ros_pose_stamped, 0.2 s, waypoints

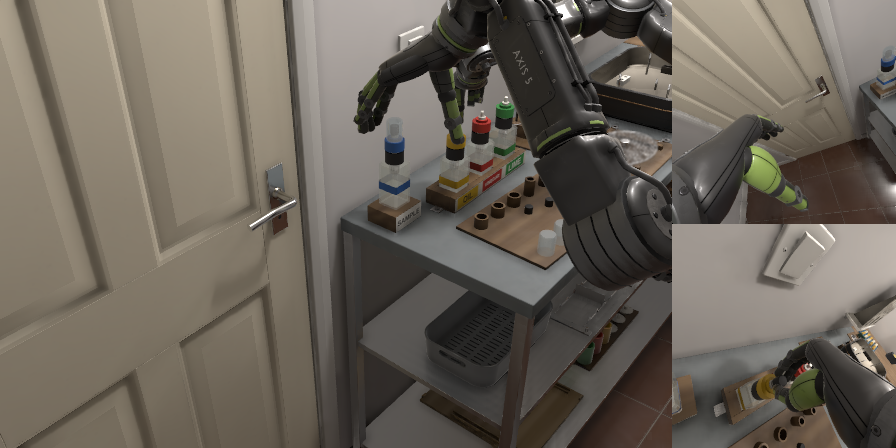R 611 -204 196, 2 -1 -100, 46 -89 2, 10, tips 15 35 124, 24 59 125, 6 59 125, -10 43 56, -22 42 51. L 462 340 442, 0 0 -100, -100 0 0, 96, tips 15 12 123, 21 -106 124, 4 -106 125, -13 -107 122, -28 -104 102. Base. Camera 117 1093 831, 45 -71 -54, -86 -51 -4
right_pose: {position: {x: 0.6108, y: -0.2038, z: 0.1963}, orientation: {x: 0.971, y: 0.238, z: 0.008, w: 0.008}}
right_gripper: {position: 0.0097}
right_thumb: {thumb_x: 0.0155, thumb_y: 0.0345, thumb_z: 0.1239}
right_index: {index_x: 0.0239, index_y: 0.0591, index_z: 0.1251}
right_middle: {middle_x: 0.0063, middle_y: 0.0594, middle_z: 0.1248}
right_ring: {ring_x: -0.0101, ring_y: 0.0425, ring_z: 0.0559}
right_little: {little_x: -0.0219, little_y: 0.0421, little_z: 0.0510}
left_pose: {position: {x: 0.4618, y: 0.3395, z: 0.4422}, orientation: {x: 0.708, y: -0.707, z: 0.000, w: 0.002}}
left_gripper: {position: 0.0960}
left_thumb: {thumb_x: 0.0150, thumb_y: 0.0120, thumb_z: 0.1231}
left_index: {index_x: 0.0211, index_y: -0.1056, index_z: 0.1242}
left_middle: {middle_x: 0.0040, middle_y: -0.1062, middle_z: 0.1253}
left_ring: {ring_x: -0.0125, ring_y: -0.1069, ring_z: 0.1215}
left_little: {little_x: -0.0281, little_y: -0.1044, little_z: 0.1022}
base: {forward: 0.0000, left: 0.0000, turn_left: 0.000}

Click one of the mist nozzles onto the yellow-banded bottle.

right_pose: {position: {x: 0.6100, y: -0.2040, z: 0.1885}, orientation: {x: 0.971, y: 0.238, z: 0.006, w: 0.007}}
right_gripper: {position: 0.0000}
right_thumb: {thumb_x: 0.0184, thumb_y: 0.0554, thumb_z: 0.1159}
right_index: {index_x: 0.0220, index_y: 0.0482, index_z: 0.1212}
right_middle: {middle_x: 0.0052, middle_y: 0.0495, middle_z: 0.1199}
right_ring: {ring_x: -0.0101, ring_y: 0.0424, ring_z: 0.0561}
right_little: {little_x: -0.0213, little_y: 0.0415, little_z: 0.0514}
left_pose: {position: {x: 0.4620, y: 0.3393, z: 0.4422}, orientation: {x: 0.708, y: -0.707, z: 0.000, w: 0.003}}
base: {forward: 0.0000, left: -0.0001, turn_left: 0.000}
